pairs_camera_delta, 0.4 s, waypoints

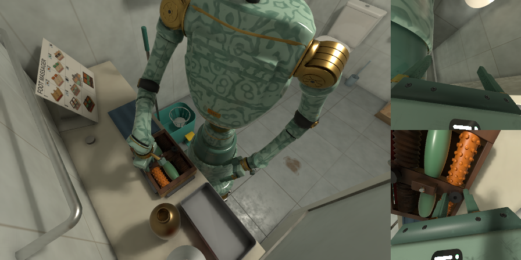R -200 151 818, -6 56 83, -31 77 -55, 36. L 152 230 1032, -80 39 46, -20 54 -82, 110. Base. Camera 1606, 6 -56 -83

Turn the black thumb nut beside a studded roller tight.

R: position x=+0 y=-1 z=+1 rotation rx=+3.3 ry=-27.6 rz=-41.0 | L: position x=+0 y=+0 z=+0 | base forward=+0 left=+0 turn_left=+0.0
